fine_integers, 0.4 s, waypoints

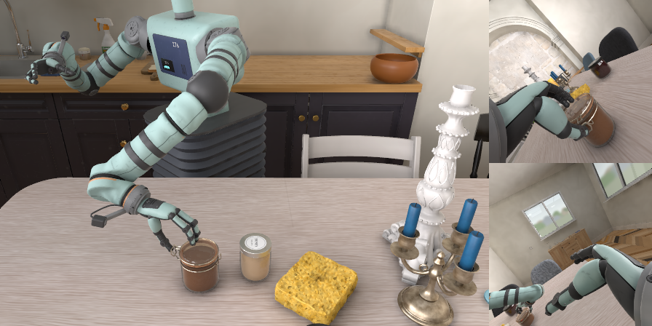R 467 -40 344, -5 98 -19, 100 6 6, 81, tips 13 -10 103, 18 89 104, 3 90 105. L 471 508 94, -17 47 -86, 44 -75 -50, 49, tips 13 -8 105, 18 -70 105, 3 -70 105. Camera 806 1040 606, -62 -63 -47, -71 70 0
46730,-4032,34444,-12745,-14273,-11155,8060,1259,-1032,10331,1784,8896,10429,338,8961,10529,47074,50830,9447,-25335,-6497,675,4945,1282,-804,10454,1763,-7020,10544,350,-6998,10503

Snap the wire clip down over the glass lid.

46714,-4025,34432,-12737,-14276,-11164,8060,1258,-1031,10331,1784,8896,10429,337,8961,10529,46706,51565,10225,-26698,-7223,1349,4862,1309,-894,10455,1759,-6903,10558,352,-6994,10508
